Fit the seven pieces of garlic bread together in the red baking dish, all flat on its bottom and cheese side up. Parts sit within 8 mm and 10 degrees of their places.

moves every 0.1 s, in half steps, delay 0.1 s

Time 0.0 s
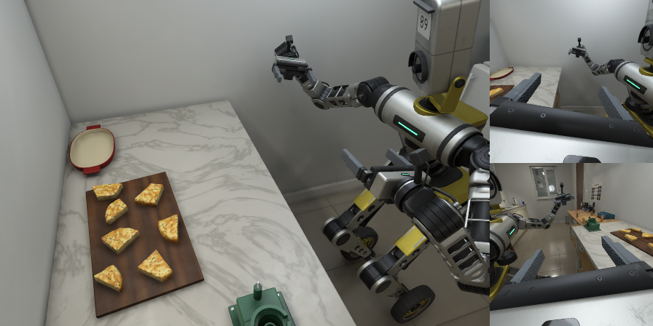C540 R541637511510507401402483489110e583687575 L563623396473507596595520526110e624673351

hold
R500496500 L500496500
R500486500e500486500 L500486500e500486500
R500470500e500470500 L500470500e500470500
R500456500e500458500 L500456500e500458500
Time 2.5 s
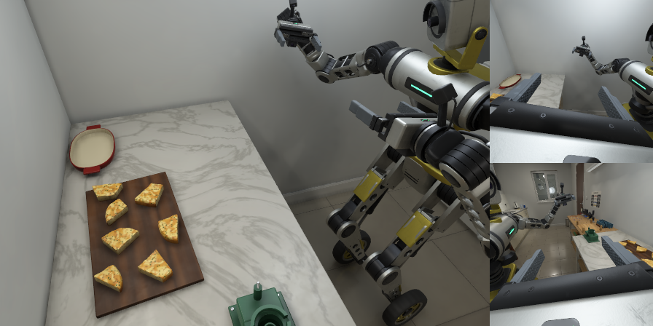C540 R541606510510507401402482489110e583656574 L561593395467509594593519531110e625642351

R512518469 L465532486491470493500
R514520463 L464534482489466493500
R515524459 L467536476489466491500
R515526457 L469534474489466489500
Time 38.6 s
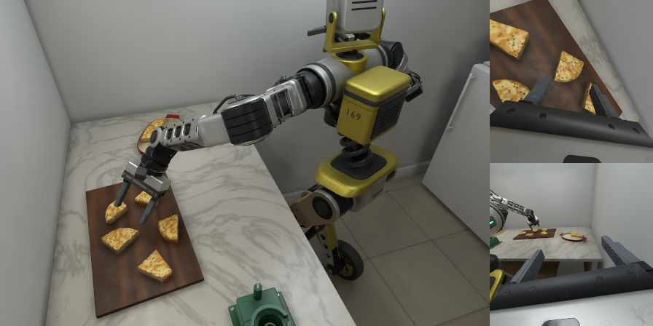C540 R564623567407507465464483592110e659666553 L420676398452578459417473548074e496595386

L500500480
hold
hold
hold
hold
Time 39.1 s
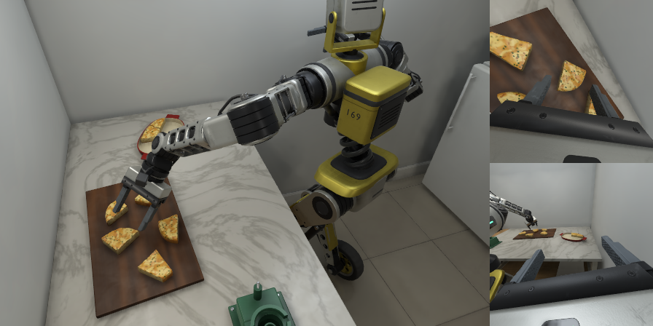C540 R564623567407507465464483592110e659666553 L421675394451576458417473549074e499594385

hold
L498502500502502498500
L496504500505504493500
L494508497510504485500
L492510497514506480500
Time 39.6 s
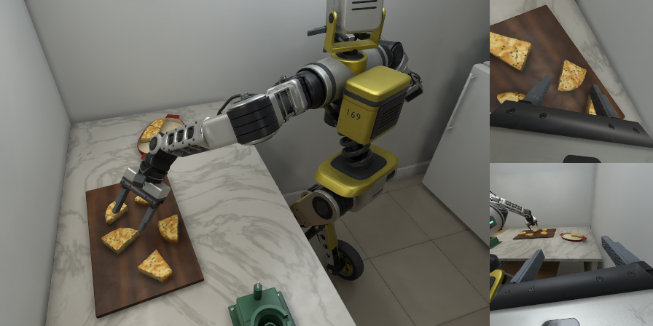C540 R564623567407507465464483592110e659666553 L420676394453579461417475550074e499594385

L488512497519508474500
L486512498521508472500
L486512498521506472500
L488512499521506472500
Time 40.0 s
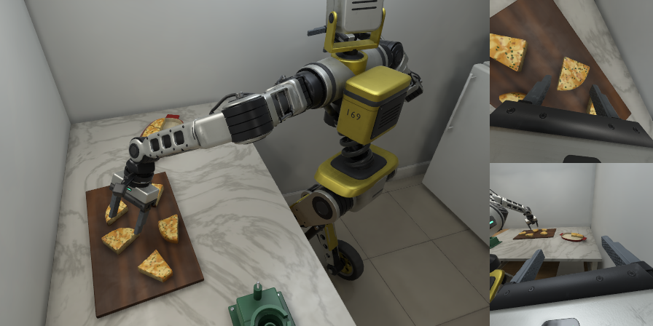C540 R564623567407507465464483592110e659666553 L418679393467591475416484551074e497594386

L488512499521506472500
L488512499519506472500
L488512499519504472500
L488514499519502472500
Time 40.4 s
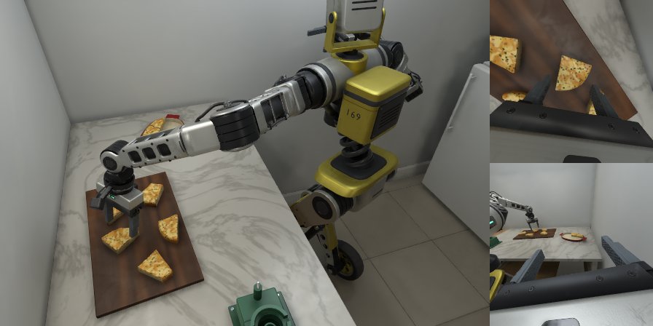C540 R564623567407507465464483592110e659666553 L415681392486599490415493553074e490600387

L490524499514502480500
L494532499509502489492
L498532498503500494500
L500526498
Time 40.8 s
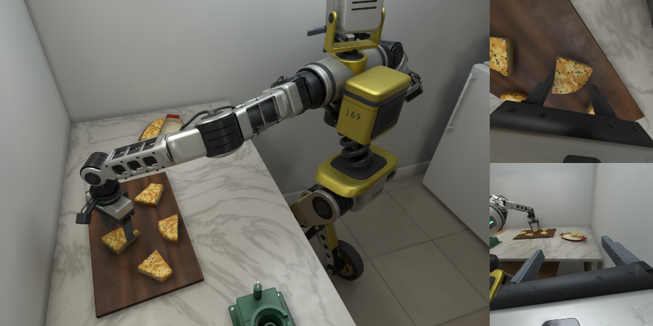C540 R564623567407507465464483592110e659666553 L413686392499600500415499553066e482607391

L500516500
L500506500500500502497
hold
L500500498500500500497
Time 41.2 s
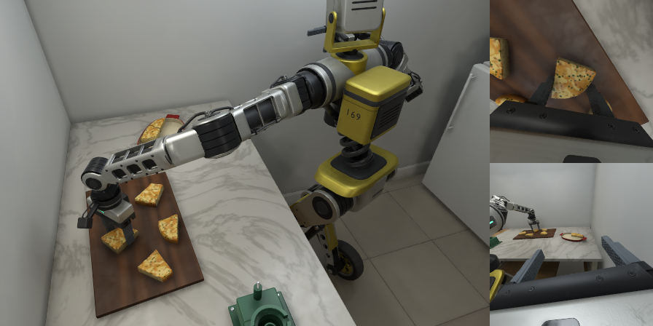C540 R564623567407507465464483592110e659666553 L413689392499600500415499553063e481608392

hold
L500500500500500500496
hold
L500500500500500500494
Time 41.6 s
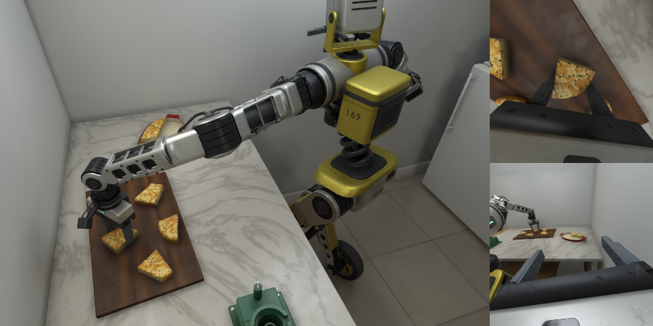C540 R564623567407507465464483592110e659666553 L413689392499600500415499553061e481608392

hold
hold
hold
L500486502
L501470506500502500490
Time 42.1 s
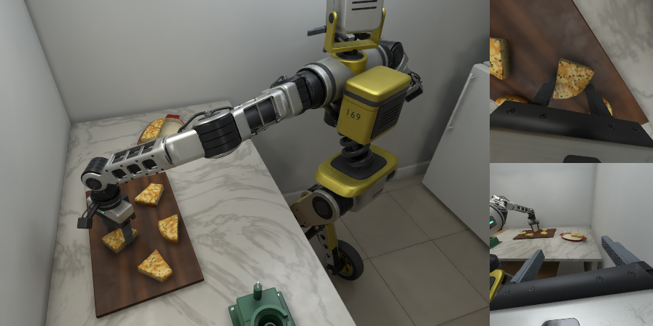C540 R564623567407507465464483592110e659666553 L413689392499600500415499553057e481608392

L503454529500506500500e513492491
L506452553500510498500
L505470545500510500504
L502490518500504500500
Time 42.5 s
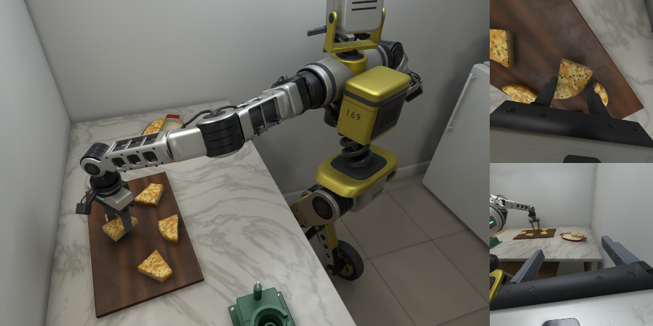C540 R564623567407507465464483592110e659666553 L414681398500600500417500556052e483606391

hold
L500502500
hold
L500500500
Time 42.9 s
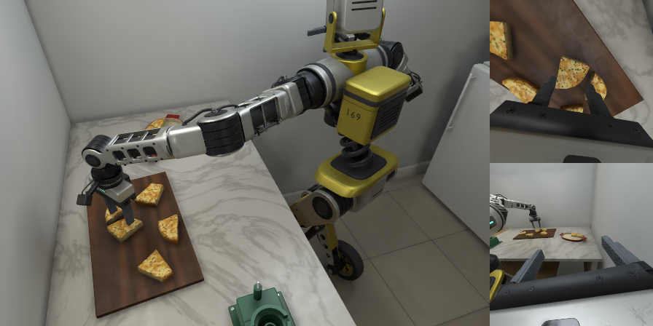C540 R564623567407507465464483592110e659666553 L414680400500600500418500558057e483606391

hold
L500502500500500500514
L500512500500502500500
L500522502
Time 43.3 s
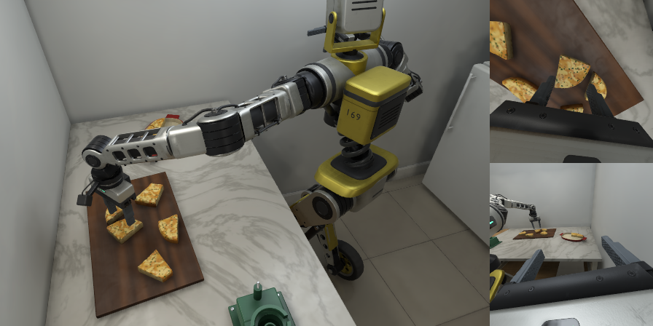C540 R564623567407507465464483592110e659666553 L414680400500600500419500558071e483606391

L500534502500502500500
L500538500500502500495
L500534500
L500524500
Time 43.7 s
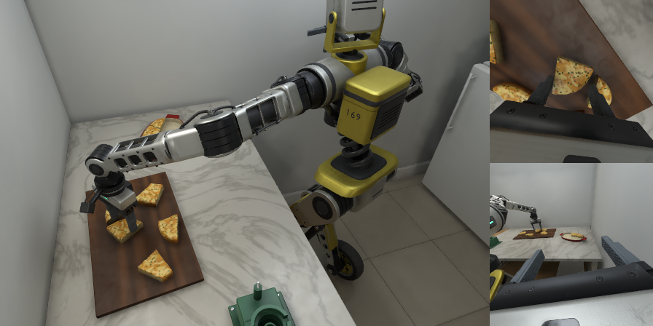C540 R564623567407507465464483592110e659666553 L414687401500600500419500559066e482607392

hold
hold
L500500500498500500496
hold
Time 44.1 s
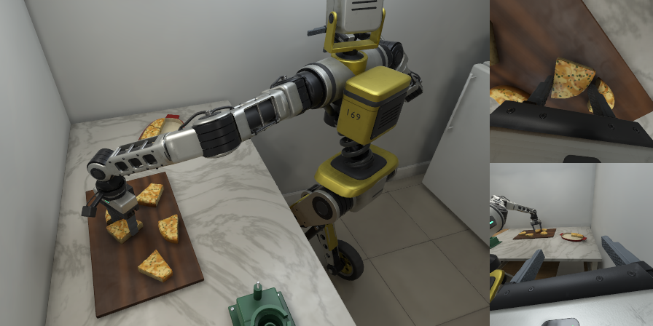C540 R564623567407507465464483592110e659666553 L414689400500600500419500559063e481608392

L500500500500500500500
L500500500502500500496
hold
L500500500500500500500
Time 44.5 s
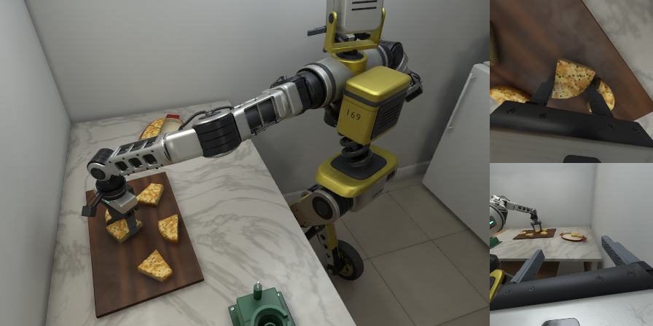C540 R564623567407507465464483592110e659666553 L414689400500600500419500559061e481608392

L500500500500500500494
hold
hold
hold
